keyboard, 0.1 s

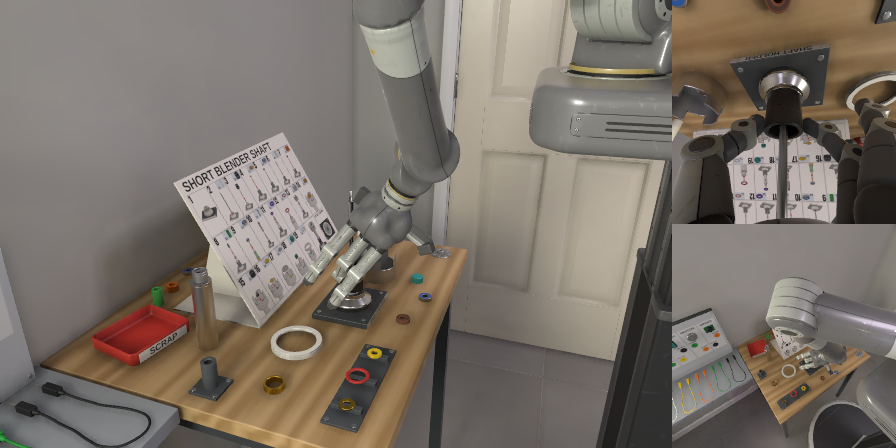R 25 458 904, -41 87 27, -56 -1 -83, 43, tips 0 -35 175, 30 95 176, 0 32 178, -30 94 176. Base. Camera 1326, -1 38 93, 100 1 0

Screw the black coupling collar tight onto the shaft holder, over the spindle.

> q4 z2 thumb 0 -2 0 middle 0 3 0
